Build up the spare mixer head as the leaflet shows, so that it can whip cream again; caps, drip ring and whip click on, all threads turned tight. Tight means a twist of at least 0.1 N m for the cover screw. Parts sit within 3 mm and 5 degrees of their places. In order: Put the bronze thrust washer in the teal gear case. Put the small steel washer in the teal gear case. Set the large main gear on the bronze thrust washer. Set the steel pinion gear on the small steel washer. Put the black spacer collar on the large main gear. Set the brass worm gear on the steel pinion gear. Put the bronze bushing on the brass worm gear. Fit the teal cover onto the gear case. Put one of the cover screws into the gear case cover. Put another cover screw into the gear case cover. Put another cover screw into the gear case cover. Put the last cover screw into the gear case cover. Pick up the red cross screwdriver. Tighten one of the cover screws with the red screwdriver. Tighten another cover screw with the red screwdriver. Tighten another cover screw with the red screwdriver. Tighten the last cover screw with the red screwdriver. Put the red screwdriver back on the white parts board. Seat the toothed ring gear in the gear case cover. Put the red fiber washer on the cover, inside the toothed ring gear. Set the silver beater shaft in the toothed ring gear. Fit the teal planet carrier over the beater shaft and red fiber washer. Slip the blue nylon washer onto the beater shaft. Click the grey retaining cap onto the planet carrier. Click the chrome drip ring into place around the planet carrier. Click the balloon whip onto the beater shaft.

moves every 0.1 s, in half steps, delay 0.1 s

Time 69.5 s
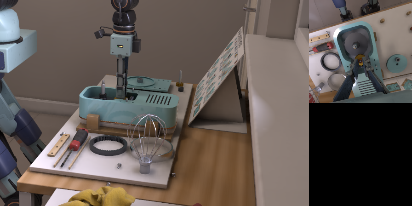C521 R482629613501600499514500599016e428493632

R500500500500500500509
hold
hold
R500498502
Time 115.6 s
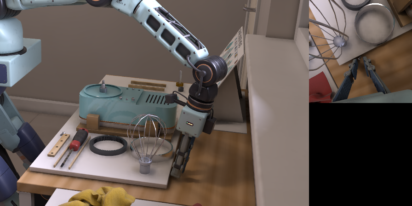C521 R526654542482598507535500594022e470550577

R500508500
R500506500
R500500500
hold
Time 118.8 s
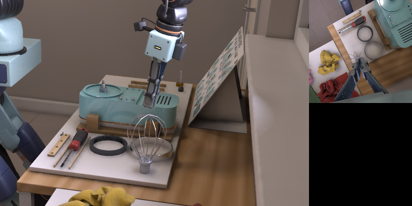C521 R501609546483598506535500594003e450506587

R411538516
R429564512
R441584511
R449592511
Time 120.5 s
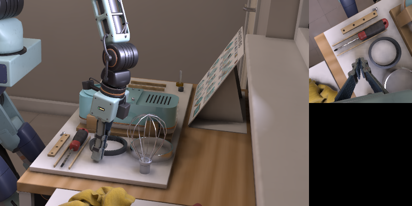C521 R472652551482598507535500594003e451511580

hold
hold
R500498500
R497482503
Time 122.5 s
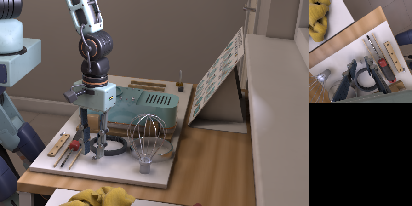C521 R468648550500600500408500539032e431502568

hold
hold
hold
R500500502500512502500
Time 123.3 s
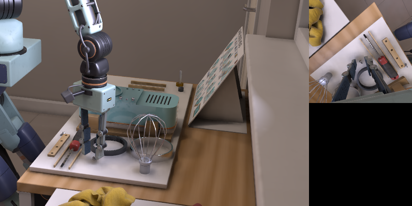C521 R468649551500600500416500555032e431502568

R499500504498546502500
R501500504500536502500
R500500502500524500500
hold
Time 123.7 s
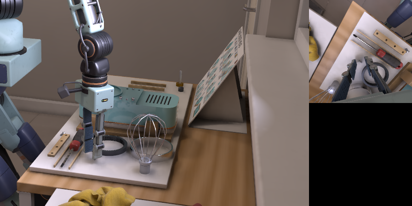C521 R468649552499600500437500578032e434502572

R500500500500502500500
hold
hold
R500504500500504500486
R500510500500510500500
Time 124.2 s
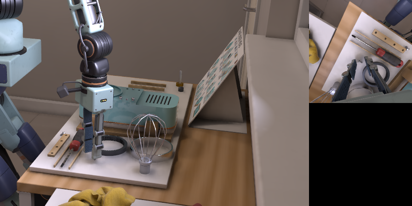C521 R467649552500600500439500579032e434501572

R500512502500514500500
R500512502500514500500
R498512500500510500500
R498510500
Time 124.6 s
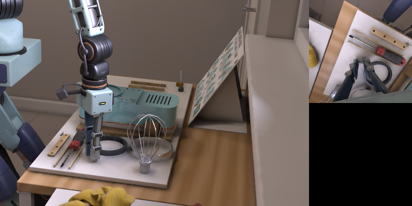C521 R468651552500600500447500585018e436503572

R500506500
hold
hold
R500500500500500500482
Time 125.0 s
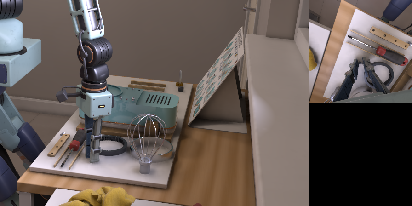C521 R467653552500600500448500586018e437504571

hold
hold
hold
hold
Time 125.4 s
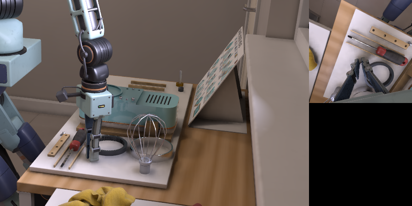C521 R467653552500600500448500586010e437504571

hold
hold
hold
R502478502
R507454505
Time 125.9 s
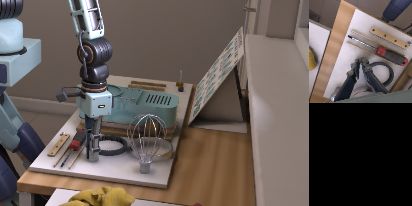C521 R467653552500600500448500586009e437504571

R515432513e477460544
R526418523e473454553
R531412528
R530416524
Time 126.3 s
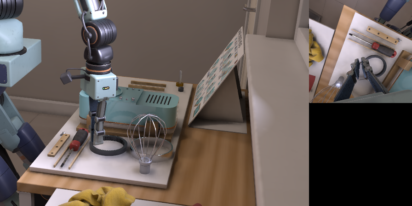C521 R471639555500600500448500586009e431495580

R525434519
R516454515
R508478508
hold
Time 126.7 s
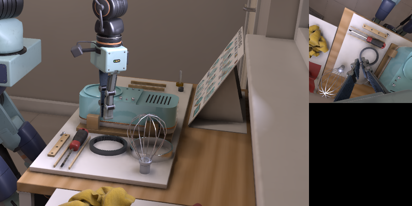C521 R475624560500600500448500586009e425489588

R502500500
hold
hold
B498504500
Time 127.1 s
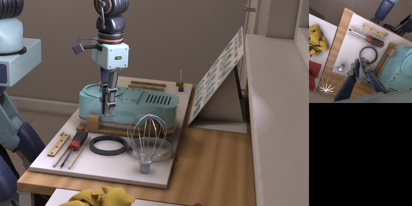C521 R476623560500600500448500586009e425489588

B495511500
B491518500
B488524500
B485529500
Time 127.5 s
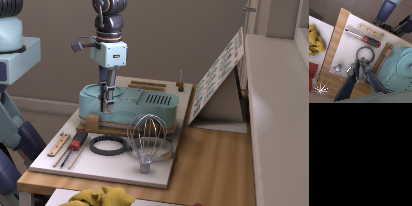C521 R474623566500600500448500586009e424489593

B484532500
B484533500
B485531500
B486527500
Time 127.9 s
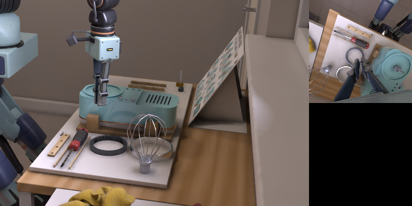C521 R469623580500600500448500586009e419489607

B488522500
B492516500
B496510500
hold
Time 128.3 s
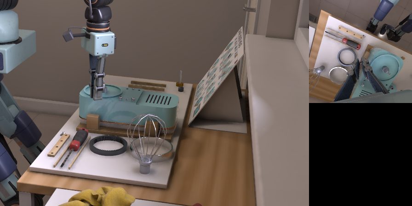C521 R465623590500600500448500586009e414489618

hold
hold
hold
hold
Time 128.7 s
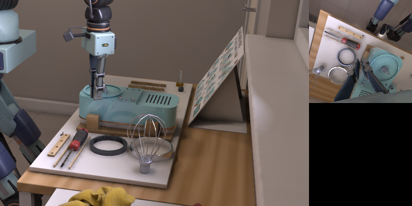C521 R465623590500600500448500586009e414489618

R506496507495490507500
R512494518489480515500
R519492529483472522500
R522492534479466527500
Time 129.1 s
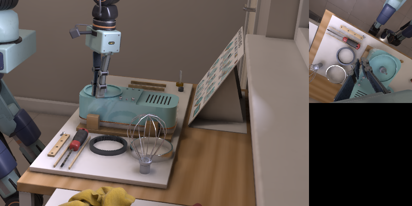C521 R467622593493600495440500580009e417489621

R526492535476460528500
R526494535473460525500
R526496535470460523500
R524498535468460522500
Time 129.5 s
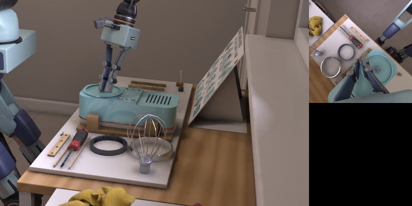C521 R472620600478593471419500559009e427492631

R526498535467460518500
R526498535467460516500
R526498535466462514500
R528500533467462509500
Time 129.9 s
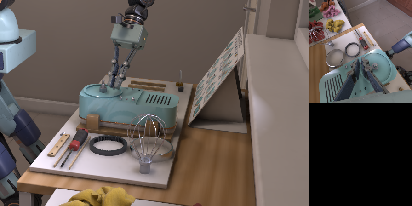C521 R478620608480579443406500533009e436497644

R528500533467462507500
R526502533466462506500
R526504533466464502500
R526504533467466499500
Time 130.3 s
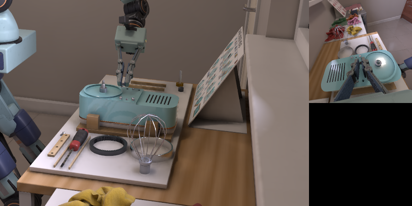C521 R484620616496561421400500505009e441503658

R525506531469466497500
R525508529468464495500e515544564
R523510528468466495500e516550562
R521512528472468494500
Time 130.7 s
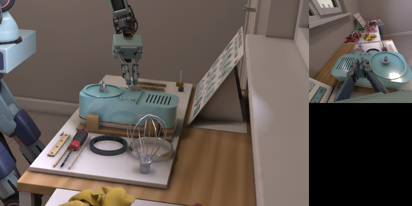C521 R490621623520540410402501479009e445512673

R517508523478474495500
R514504515485484497500
R508502506493492497500
hold
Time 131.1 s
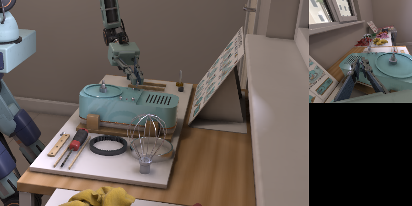C521 R494623627535525410407500463009e446521684

hold
hold
R502504502
R506508501
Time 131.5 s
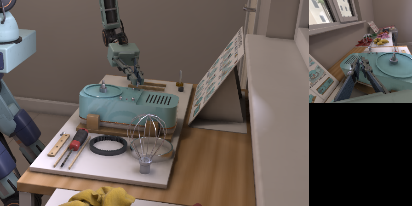C521 R494623627536525410407500463009e446522684

R506508501
R502508500
R500508500
R500510500
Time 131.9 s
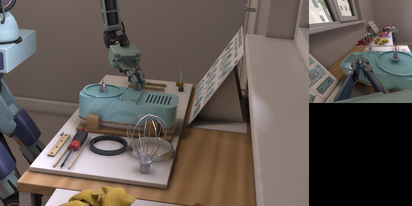C521 R495625627536525410407500463009e447523685

R500510500
R500508500
R500500500
hold
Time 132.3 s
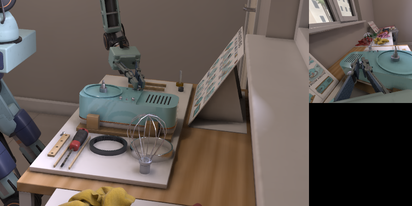C521 R495626627536524410407501463009e448525685

hold
hold
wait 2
R500488502502502502500
R499476504507504503500
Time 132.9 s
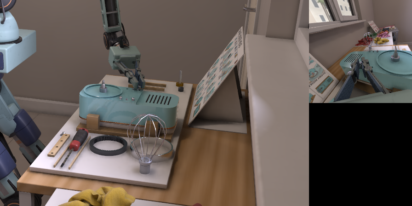C521 R495625627536525410407500463009e448524685

R497478507518508506500
R496488511529514510500
R497496513535516511500
R495500515539516510500
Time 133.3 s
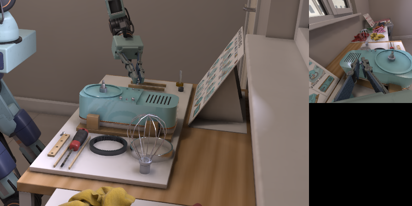C521 R494622629528541413405500470009e444514678

R495500515541518511500
R495502515541518509500
R498510517541518507500
R496514517541518507500
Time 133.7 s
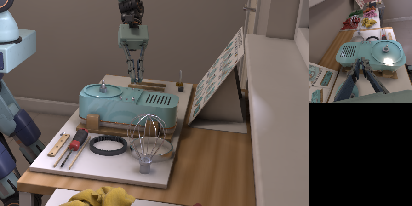C521 R493622633513567427402500482009e440504665

R496518517542518505500
R496522517544518502500
R496536517543518501500
R496550517543518501500
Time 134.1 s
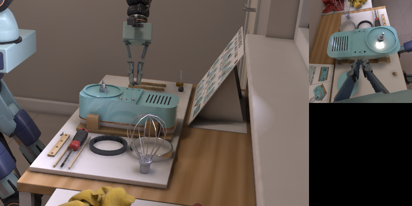C521 R492627636502587451400500496009e438499653

R496562517543518499500
R498564517542518497500
R496560517540516495500
R495556515540516495500
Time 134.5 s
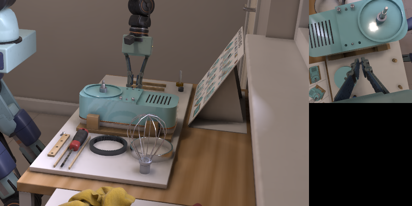C521 R491640640498598480400500509009e441502641

R494546512532512495500
R498530509520508498500
R499514506510504500500
R498506500
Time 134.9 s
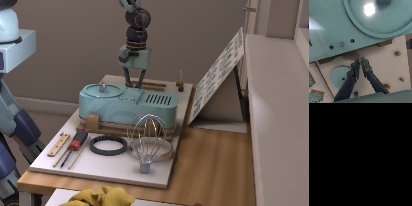C521 R491648643500600499401500517009e443506628

hold
hold
R498506498
R498514498
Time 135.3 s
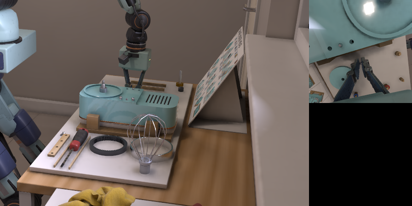C521 R490649642500600500401500517009e444507626

R496518499
R495516497
R495510497
hold
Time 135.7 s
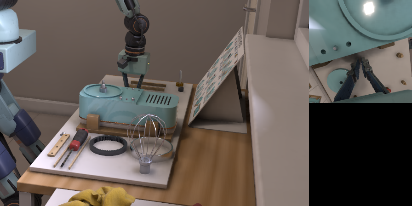C521 R489652642500600500401500517009e445509627

hold
hold
R500500500500500500516
hold
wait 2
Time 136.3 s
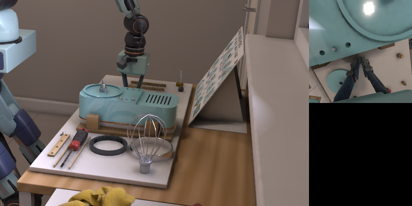C521 R489652642500600500401500517016e445509627

hold
hold
R502492500500500500507
R502480500500498500500
R502478500500486500500
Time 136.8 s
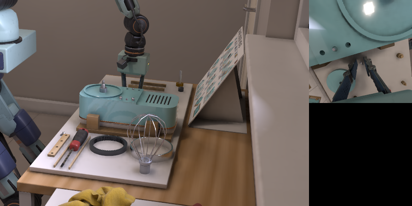C521 R489652642500600500401500517026e445509627

R502488500500468500500
R504496501500456500500
R506500499500452500500
R506502499502458500500
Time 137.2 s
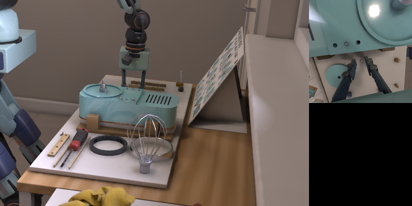C521 R490649642500600500400500496033e443508624

R504502499502470500500
R500500500500482500500
R500500502500492498500
R500500500
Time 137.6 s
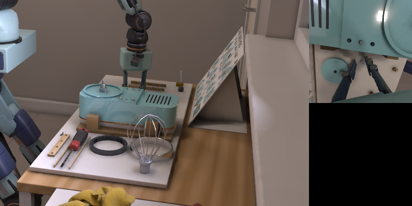C521 R491649642500600500404500472033e444509621

R500500498500500500500
hold
hold
R498502498500506500500
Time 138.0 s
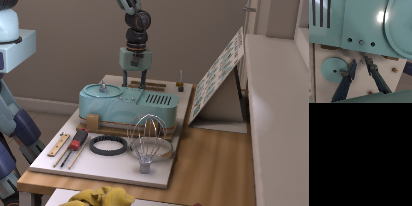C521 R491649642500600500404500471033e443509621

R495504497500512500485
R495508497500510500500
R497512497500506500500
R498514498
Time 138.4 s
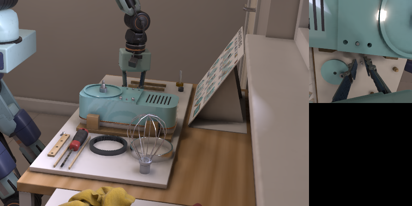C521 R490650641500600500403500477021e444509622

R498514500
R500510500
hold
R500500500
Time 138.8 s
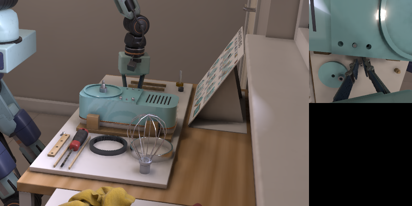C521 R490652641500600500402500478018e445510622

R500500500500500500483
R500500500
hold
hold
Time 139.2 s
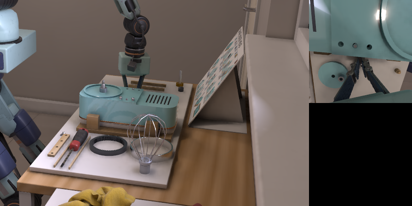C521 R490653641500600500402500478010e445510622

hold
hold
hold
hold
R500480500498500498500
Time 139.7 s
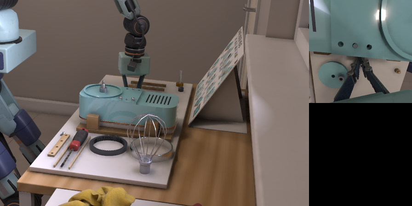C521 R490652641500600500402500478009e445510622

R502458498491500498500
R502442491479498497500
R503436485464496494500
R504430483455494492500
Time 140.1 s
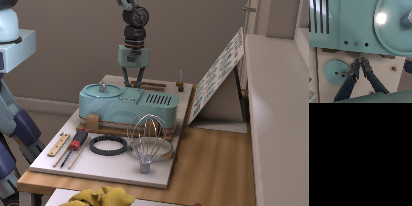C521 R490645640502600493403500477009e441504627

R504428483453494490500
R504436481452494488500
R504448481452494488500
R506464480452494488500
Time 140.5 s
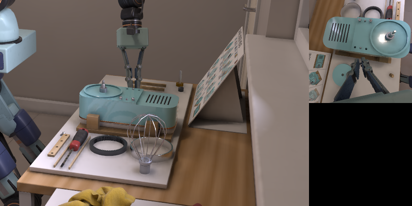C521 R491630636511592461404500473009e434496647

R506476480450494489500
R504482481452494486500e525532564
R504486481451494484500
R504494481453494484500
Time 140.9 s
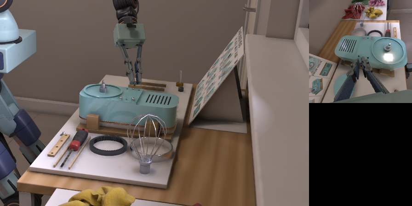C521 R492623633521571433405500469009e436499661

R506500482454494486500
R505502485456494485500
R503502487460494485500
R502502491469494489500
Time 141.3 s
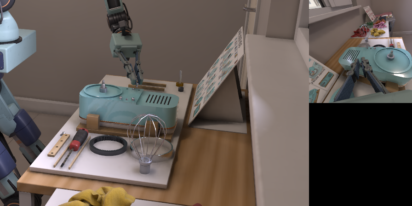C521 R493623629531543415406500466009e443512676

R503500493478496493500
R501500496489498496500
hold
hold
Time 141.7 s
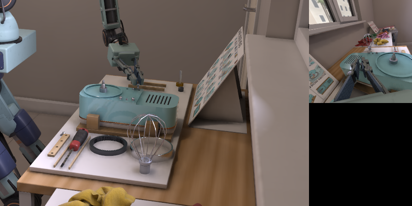C521 R494623627536525410407500463009e447522684

hold
R502504500
R506508501
R506510501
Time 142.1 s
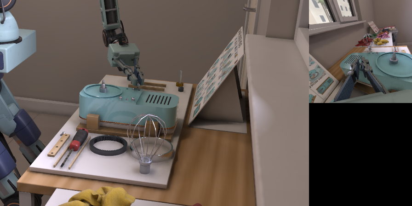C521 R494624627536525410407500463009e447522684

R502510500
R500508500
R500508500
R500508500
